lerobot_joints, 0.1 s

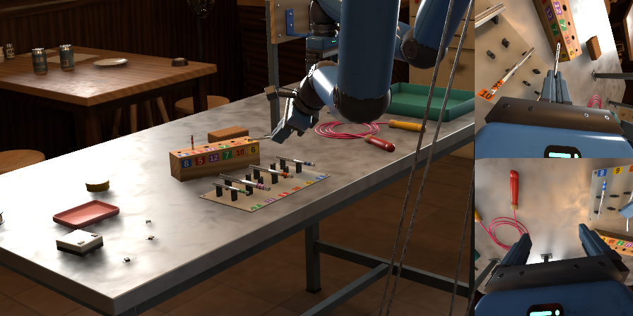R joints 12 19 95 0 -114 -12, 530 -314 185, 0 0 -100, 0 100 0, 94. L joints -46 12 78 -30 -55 -88, 536 -121 100, 69 -13 -71, 39 -76 52, 4. Torso joints 796. Camera -536 1305 628, 61 -73 -31, -77 -63 -6
{"right_j1.pos": 12.3, "right_j2.pos": 19.4, "right_j3.pos": 95.0, "right_j4.pos": 0.0, "right_j5.pos": -114.5, "right_j6.pos": -12.3, "right_grip.pos": 100, "left_j1.pos": -45.7, "left_j2.pos": 12.3, "left_j3.pos": 78.1, "left_j4.pos": -29.8, "left_j5.pos": -55.3, "left_j6.pos": -88.0, "left_grip.pos": 5, "t1.pos": 796.4}

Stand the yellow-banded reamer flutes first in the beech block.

{"right_j1.pos": 12.3, "right_j2.pos": 19.4, "right_j3.pos": 95.1, "right_j4.pos": 0.0, "right_j5.pos": -114.5, "right_j6.pos": -12.3, "right_grip.pos": 100, "left_j1.pos": -42.6, "left_j2.pos": 15.5, "left_j3.pos": 76.5, "left_j4.pos": -24.6, "left_j5.pos": -53.5, "left_j6.pos": -67.8, "left_grip.pos": 0, "t1.pos": 796.4}
